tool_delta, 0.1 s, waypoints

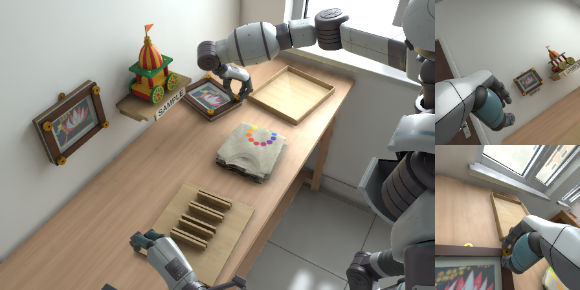R 65 1060 1349, 0 100 1, 98 0 22, 14, tips 22 41 153, 35 77 155, 8 75 153. L -172 865 517, -56 64 53, 46 77 -44, 24, tips 21 -35 153, 30 -80 155, 6 -80 155. Base. Camera 1112, -1 71 71, 100 1 0

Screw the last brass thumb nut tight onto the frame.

R499500499500500500487t504511497i497490497m500497499 L500500500500500501499t500500500m500500499 B500500500
